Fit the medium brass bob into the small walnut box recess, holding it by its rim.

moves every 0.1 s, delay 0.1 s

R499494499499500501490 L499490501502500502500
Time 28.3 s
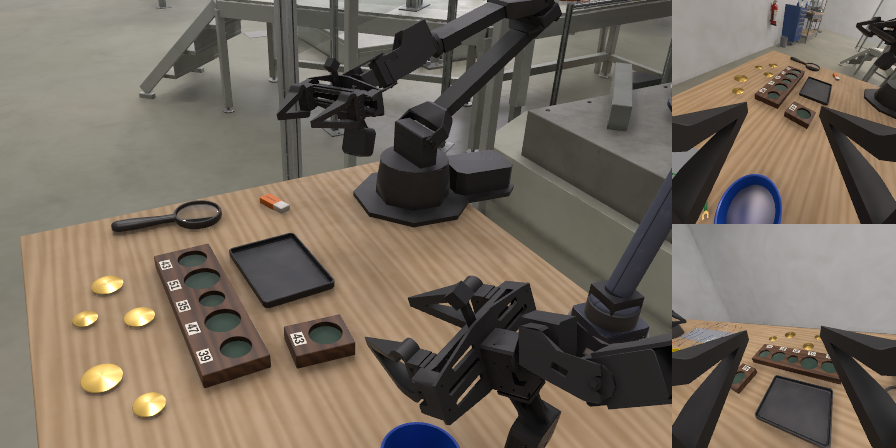C531 R486585463438508422423508563066 L513600366430531564564490576066

R494496495501499500500
R486498489504498498500
R475501481509497495500
R465504474513496493500
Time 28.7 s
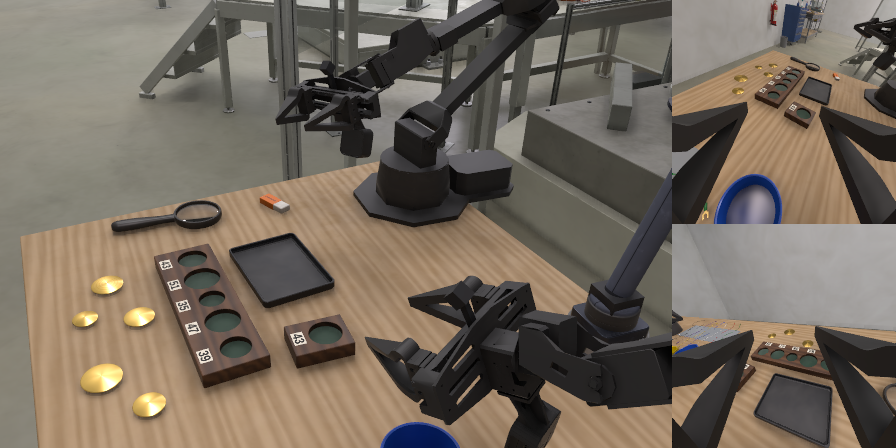C531 R483587461439514422423508563056 L513600366430531564564490576066

R459509470516496491500
R456514468518496491500
R456516467519495491500
R457517467519495491500
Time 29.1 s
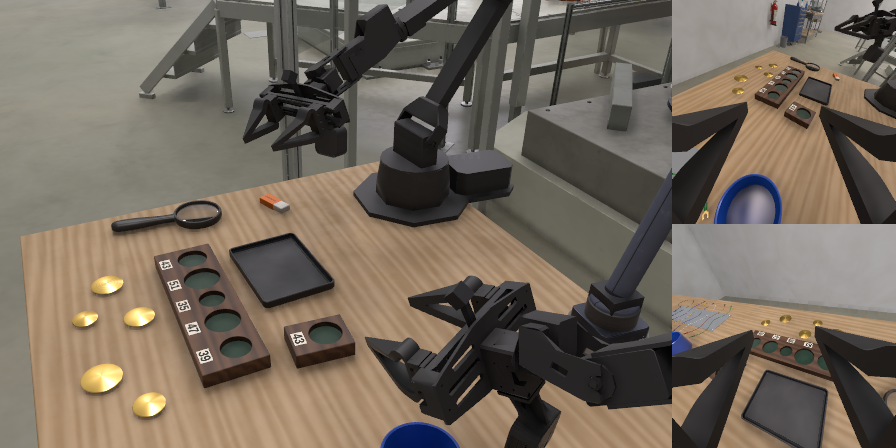C531 R472592453443533424422507562056 L513600366430531564564490576066

R457518467519494491500
R457519467520494492500
R456521467520493493500
R456522467521493493500
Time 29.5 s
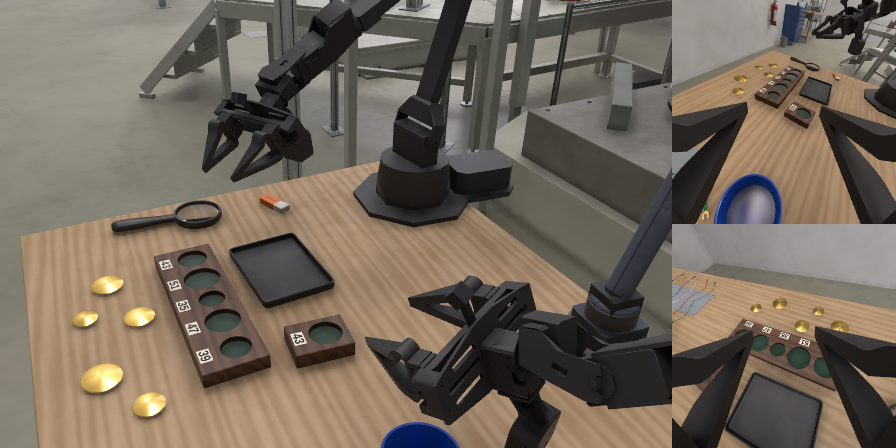C531 R459600443453555431420507560056 L513600366430531564564490576066

R457524469520493492500
R459525471520493492500
R462526473520493492500
R463528475520494492500
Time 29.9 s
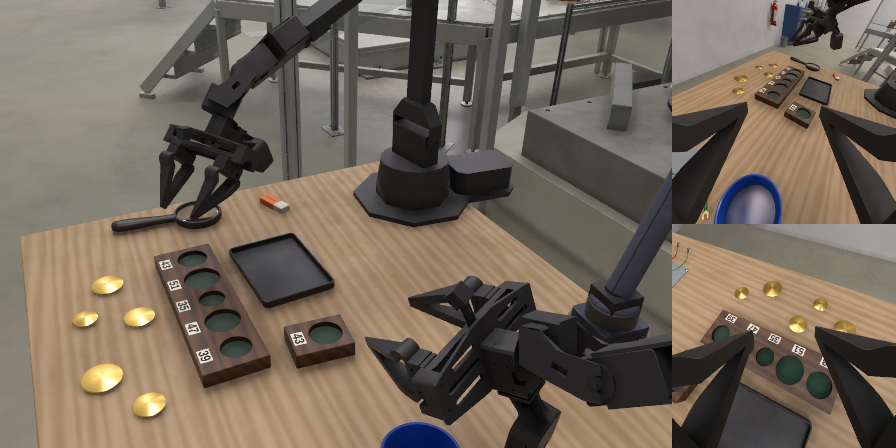C531 R445612433466576445417504555056 L514600366430531564564490576066

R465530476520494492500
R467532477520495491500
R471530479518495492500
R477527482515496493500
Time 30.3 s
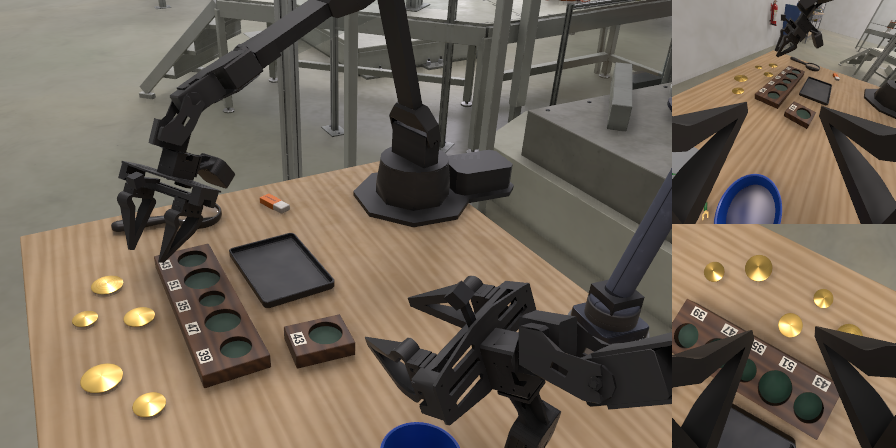C531 R436623428477589460415502552056 L514600366430531564564490576066

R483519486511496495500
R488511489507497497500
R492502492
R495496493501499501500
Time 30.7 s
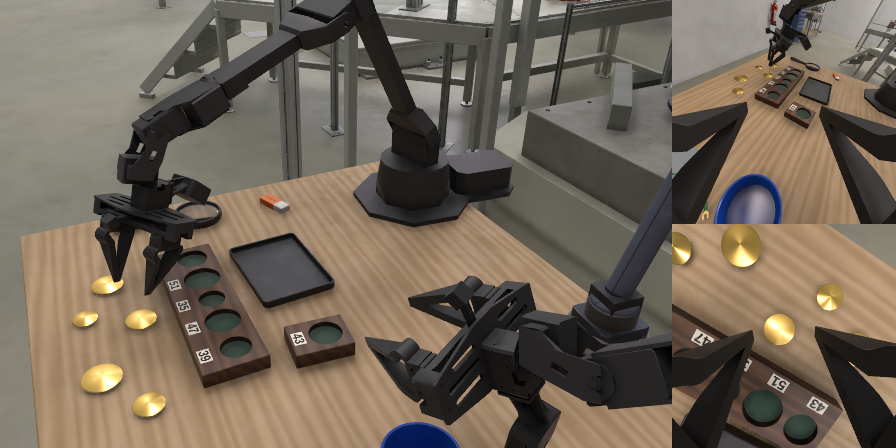C531 R432632425486595472413502549056 L514600366430531564564490576066

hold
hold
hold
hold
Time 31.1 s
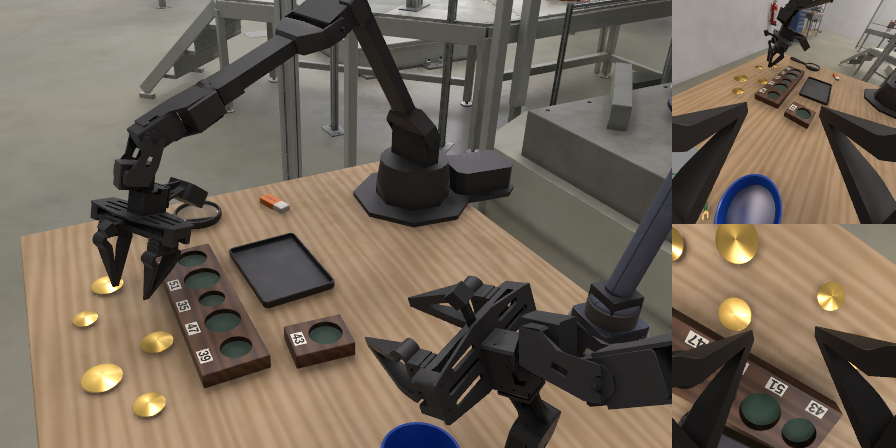C531 R431633425487595473413501549056 L514600366430531564564490576066

R507497481503500499497
R517504469507500496500
R524514460510500494500
R527520459510498495500
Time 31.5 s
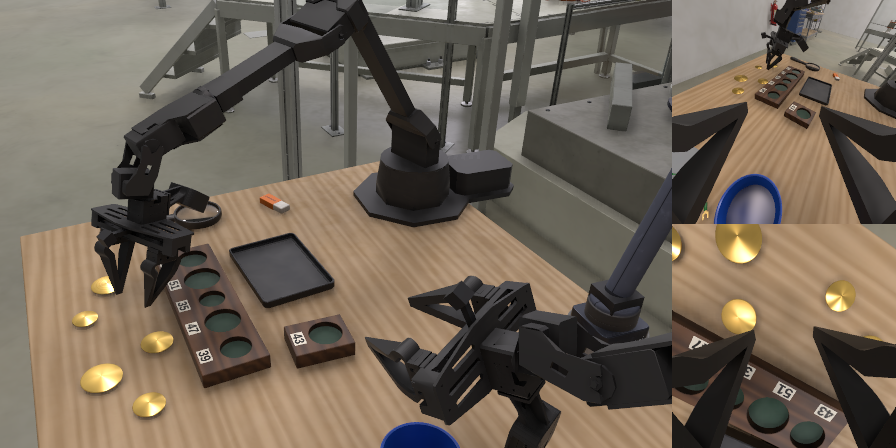C531 R435637420491598480414502551053 L514600366430531564564490576066

R520520470507499497500
R511517482504499499500
R503508491
hold
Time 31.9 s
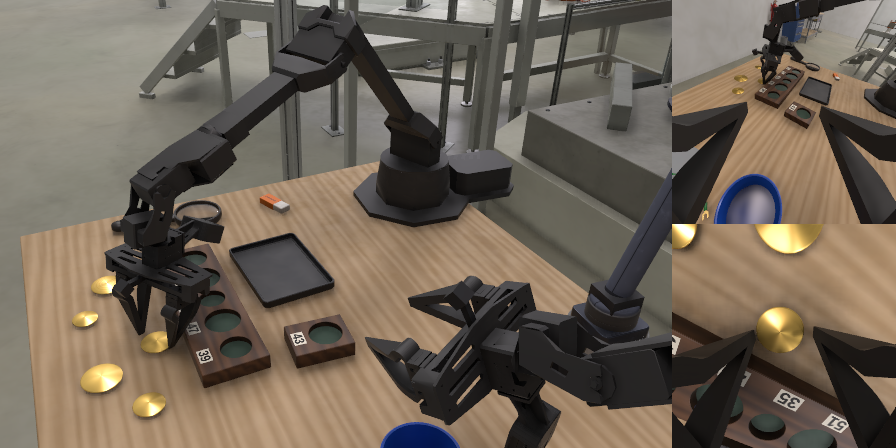C531 R441644413496599487413502549053 L514600366430531564564490576066

R499498495
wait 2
R499494493
R499491491499500502500
R500491490
R500492489
R500492489
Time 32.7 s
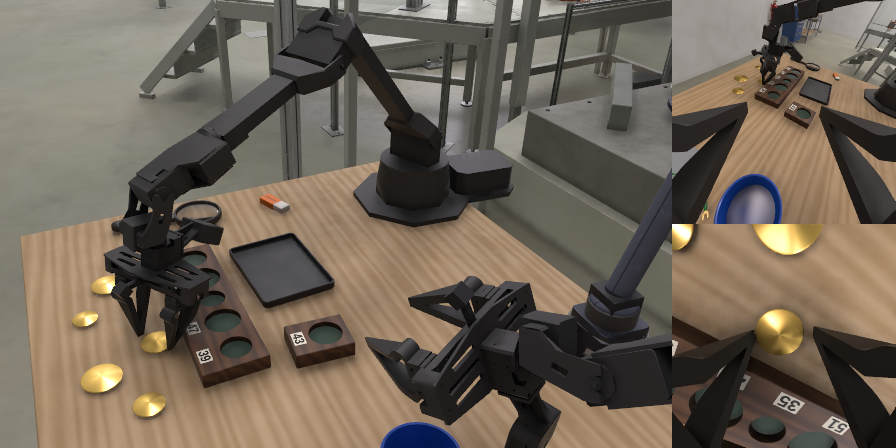C531 R441644413495599488413502550053 L514600366430531564564490576066

hold
hold
R500493490498499502485
hold
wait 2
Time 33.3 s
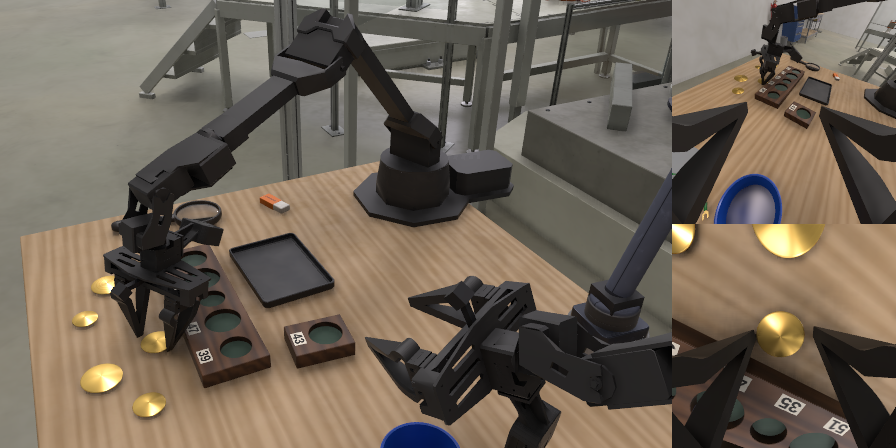C531 R441644413495599489413502550053 L514600366430531564564490576066

hold
hold
hold
hold
R499476494497499503494
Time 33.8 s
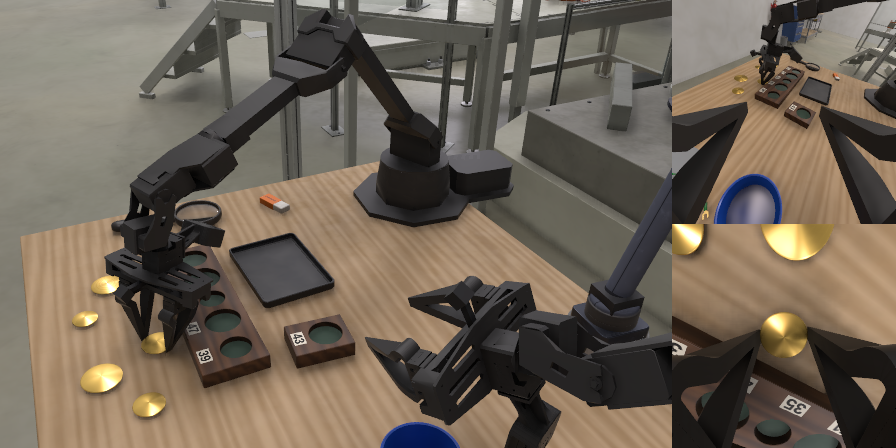C531 R442644412495599488413502549042 L514600366430531564564490576066

R503459493497497503500
R516442494497492503500
R530429493496486503500
R546433491496482504500
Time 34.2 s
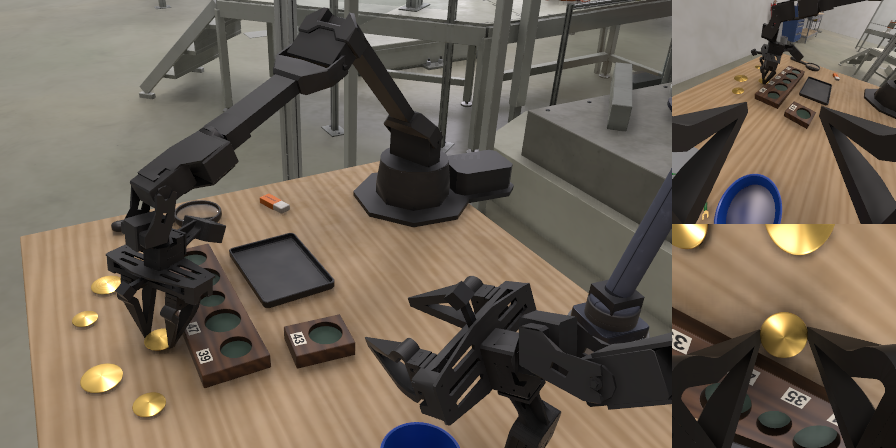C531 R444639412496599489411502546042 L514600366430531564564490576066

R560449492496480503500
R568466493497480503500
R571476495497480502500
R571485497497480502500
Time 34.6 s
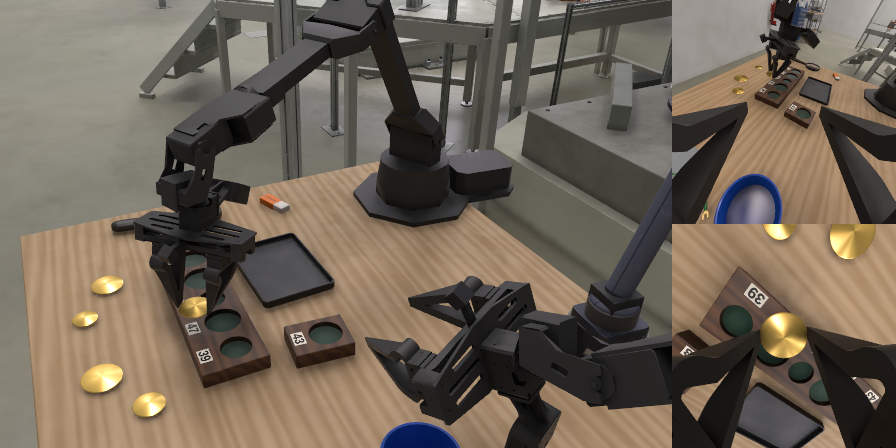C531 R462628411498599488404501527042 L514600366430531564564490576066

R569492498497480502500
R562497497496482502500
R553500496496485502500
R539499495496488502500
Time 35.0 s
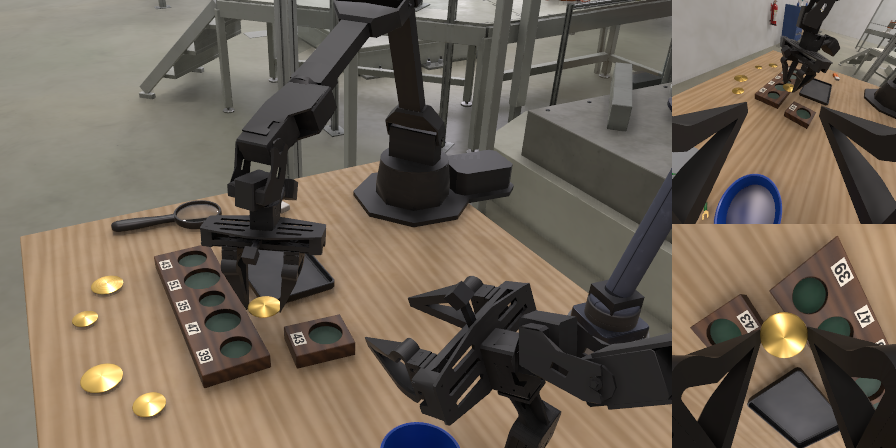C531 R481630412501599488400502509042 L514600366430531564564490576066

R527497496496491502500
R517494496
R510491496
hold
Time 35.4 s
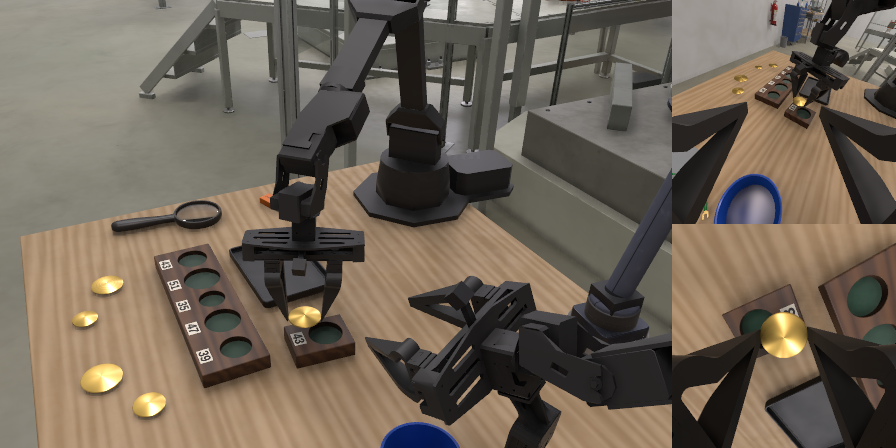C531 R491633412502599488400502498042 L514600366430531564564490576066

R503487495
R502486495497499501500
R501486495
hold
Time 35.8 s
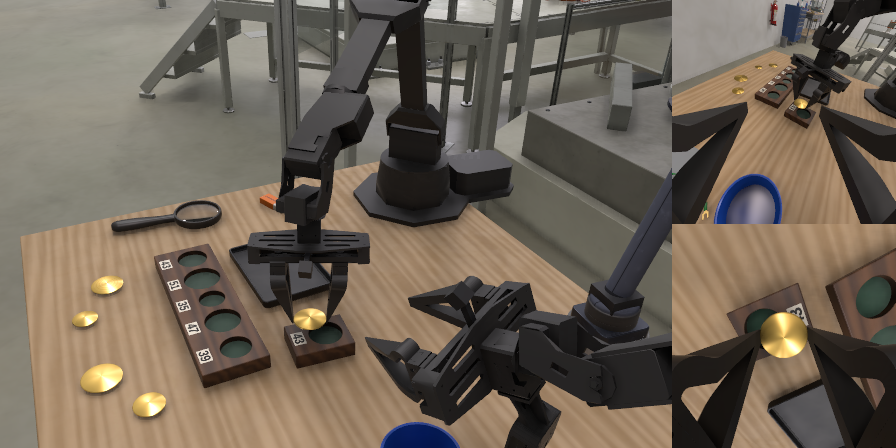C531 R492634412502599488400502497042 L514600366430531564564490576066

hold
R506489493
R512493493495500501500
R516501494496500500500
R516507495497500499500
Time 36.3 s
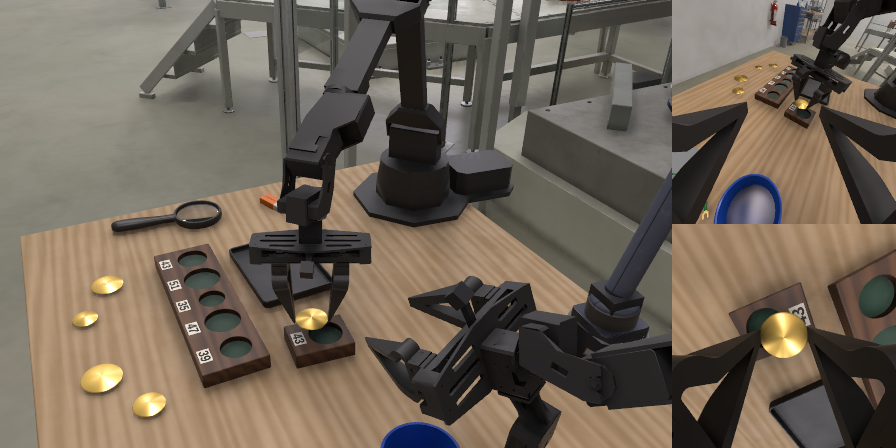C531 R494635412502599488400502497042 L514600366430531564564490576066

R511506496
R507505497
R504503497
R503500497
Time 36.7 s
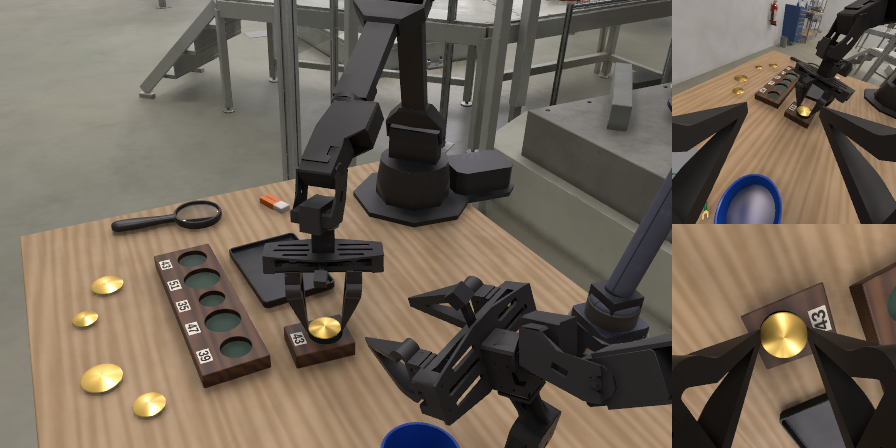C531 R497638411503599486400503497042 L514600366430531564564490576066

hold
hold
R498491496498500501500
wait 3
R498491495497500501510
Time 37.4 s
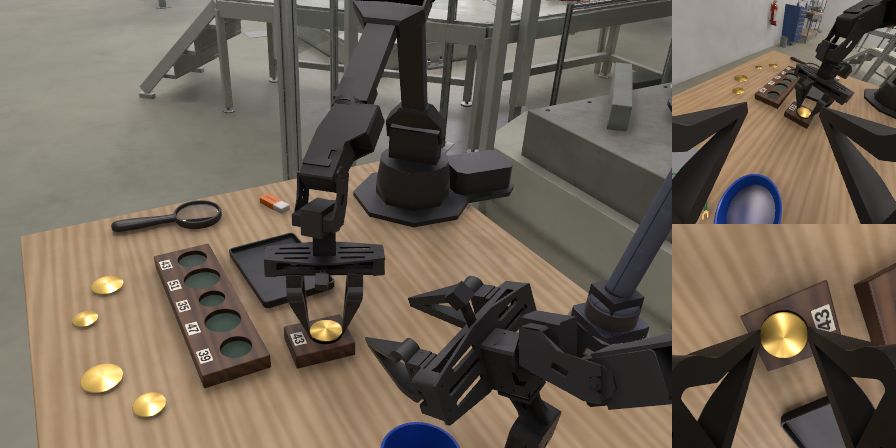C531 R497639412503599487400503497042 L514600366430531564564490576066

R498491495497500501505
hold
hold
hold
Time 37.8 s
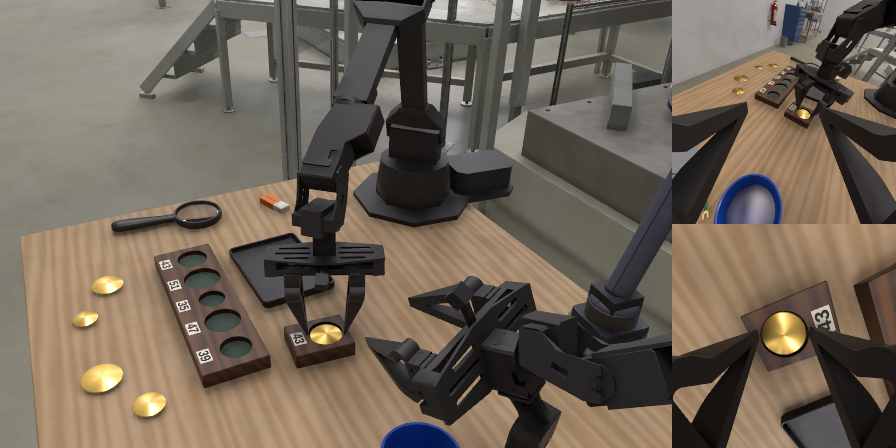C531 R497639411503599486400503497047 L514600366430531564564490576066

R498481495
R497467494496500502519
R496450499
R494434505494500503500
R495434515
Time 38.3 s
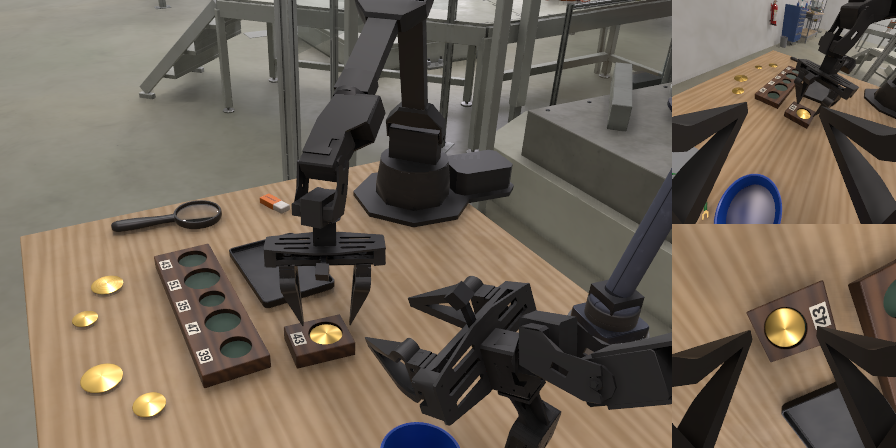C531 R498631413504599487400503497066 L514600366430531564564490576066

R494441522496501502500
R495454523
R498468521
R499478514
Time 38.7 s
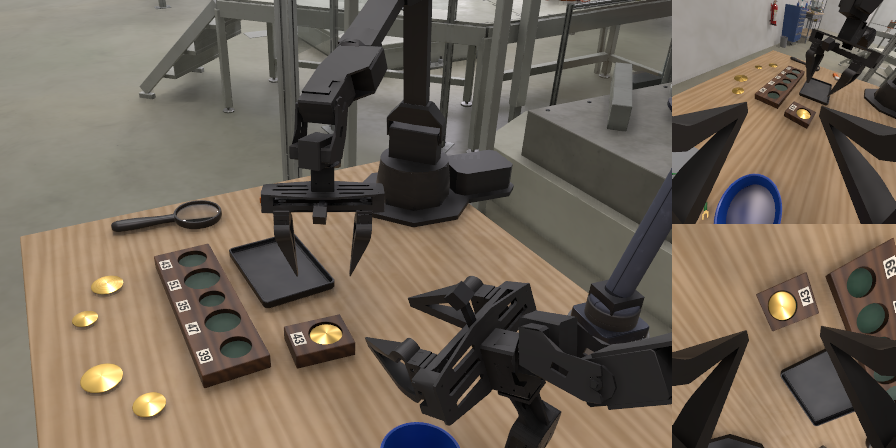C531 R497619418503599485400503497066 L514600366430531564564490576066

hold
hold
hold
hold
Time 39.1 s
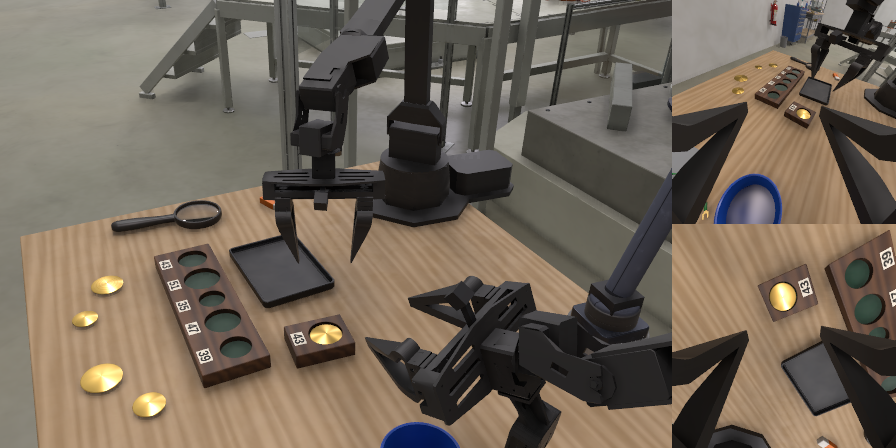C531 R497617421503599485400503497066 L514600366430531564564490576066

hold
hold
hold
hold
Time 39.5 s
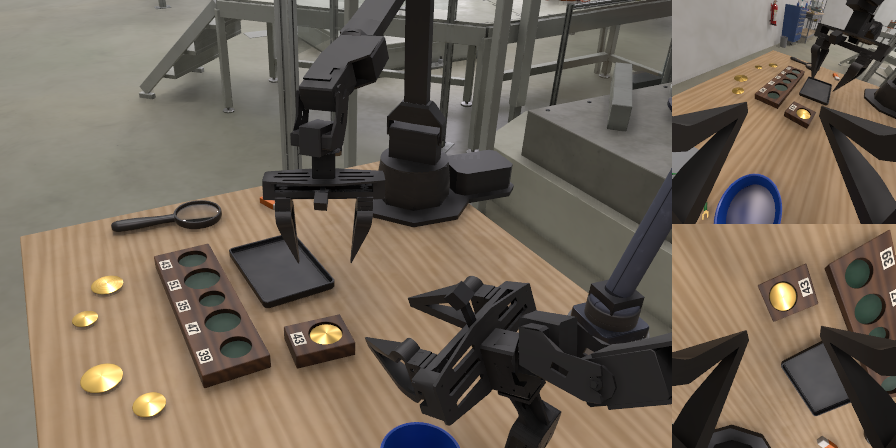C531 R497617421503599486400503497066 L514600366430531564564490576066

hold
hold
hold
hold
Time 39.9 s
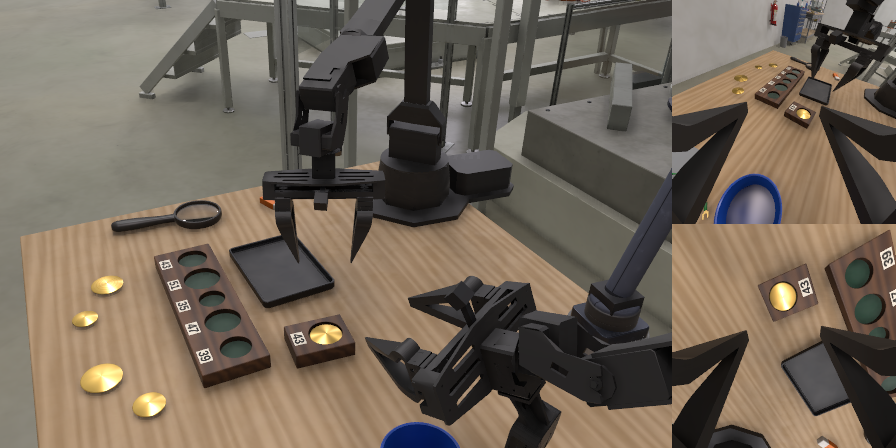C531 R497617421503599486400503497066 L514600366430531564564490576066

done
